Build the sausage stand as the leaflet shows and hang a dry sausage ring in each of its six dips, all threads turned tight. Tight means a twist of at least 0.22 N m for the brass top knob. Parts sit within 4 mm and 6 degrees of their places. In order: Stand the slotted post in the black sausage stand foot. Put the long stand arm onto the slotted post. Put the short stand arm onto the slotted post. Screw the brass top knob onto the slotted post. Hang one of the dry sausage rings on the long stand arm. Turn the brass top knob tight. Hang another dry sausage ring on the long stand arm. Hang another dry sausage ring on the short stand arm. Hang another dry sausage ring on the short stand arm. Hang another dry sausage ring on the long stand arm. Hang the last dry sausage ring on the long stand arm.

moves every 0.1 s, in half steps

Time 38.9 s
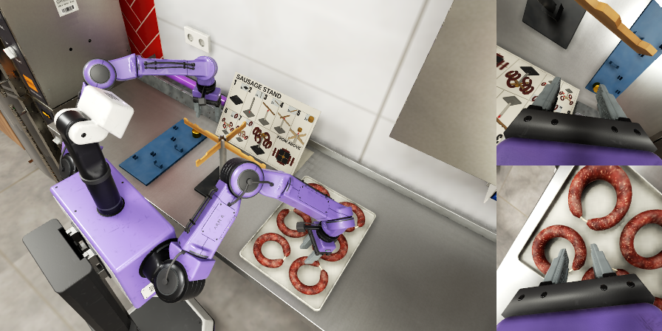C548 R556761384470595495483500599043e501665387 L467722509500600499403500526068e391654477

L449580586503472500500
L452582583503472500500
L452584580503472500500
L455590578500472500500
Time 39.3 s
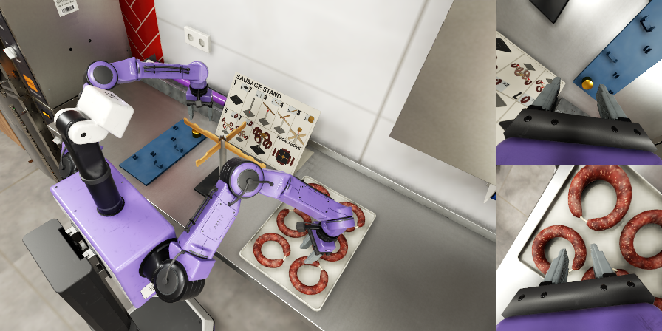C548 R556761384470595495483500599043e501665387 L459736524500600500400500508068e389661483

L456594573500472500500
L462602565500472500500e505552531
L470600550503474500500e506552530
L482572530503482500500e504536519
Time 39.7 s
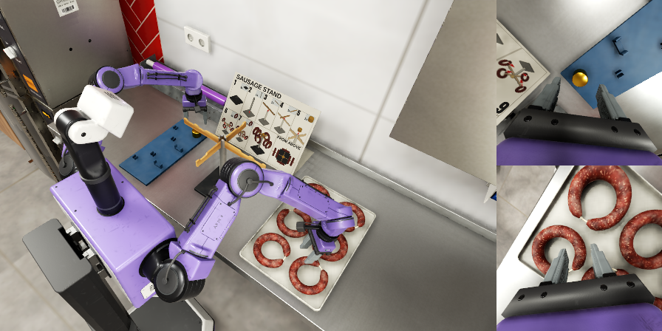C548 R556761384470595495483500599043e501665387 L451754536499600499400499491068e390670489

L492534512
L500506503501498499500
hold
hold
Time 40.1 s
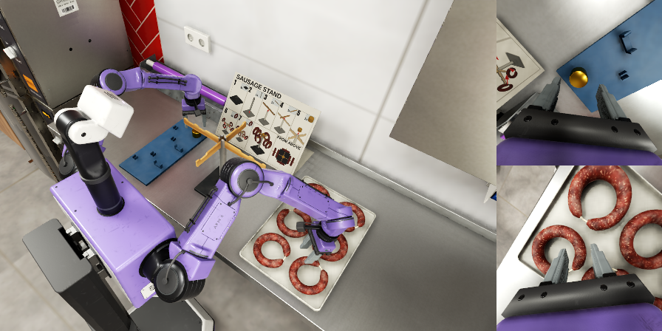C548 R556761384470595495483500599043e501665387 L450759538500600500401500487068e390672490

L501526499
L503552500
L501566499
L503554500
